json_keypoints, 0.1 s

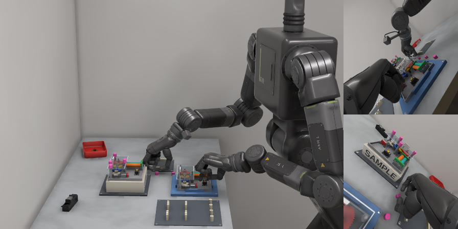R 393 -227 13, 8 0 -100, 100 -4 8, 8, tips 17 31 106, 18 64 108, 6 43 74, -10 40 66, -21 39 59. L 261 -58 45, 52 -25 -82, -64 53 -56, 0, tips 21 -44 80, 17 -48 125, 6 -44 74, -10 -40 66, -22 -39 59. Base. Camera 614 1689 762, -14 -95 -27, -99 14 0
{"right": {"points": [384.0, -227.0, 132.3, 379.3, -226.7, 11.6, 407.1, -227.7, 13.8], "thumb": [17.3, 30.6, 106.3], "index": [18.0, 63.7, 107.8], "middle": [6.3, 43.5, 74.3], "ring": [-9.7, 40.2, 66.0], "little": [-20.9, 38.9, 59.5]}, "left": {"points": [198.7, -28.7, 143.2, 254.5, -53.0, 39.3, 267.2, -63.6, 50.6], "thumb": [21.0, -44.1, 80.4], "index": [17.1, -48.2, 124.6], "middle": [5.8, -43.8, 74.1], "ring": [-10.0, -40.0, 65.8], "little": [-22.2, -38.5, 59.4]}, "base": [0.0, 0.0, 0.000]}

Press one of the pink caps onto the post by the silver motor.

{"right": {"points": [384.2, -227.4, 127.0, 379.4, -226.9, 6.3, 407.2, -228.0, 8.4], "thumb": [17.4, 31.1, 106.5], "index": [17.1, 64.0, 107.7], "middle": [6.2, 43.4, 74.0], "ring": [-9.7, 40.2, 66.1], "little": [-20.6, 39.0, 59.5]}, "left": {"points": [198.6, -28.7, 143.2, 254.4, -53.0, 39.4, 267.1, -63.6, 50.6], "thumb": [21.2, -44.3, 79.7], "index": [16.7, -48.2, 125.0], "middle": [5.8, -43.8, 74.0], "ring": [-10.1, -40.1, 65.8], "little": [-22.1, -38.5, 59.4]}}
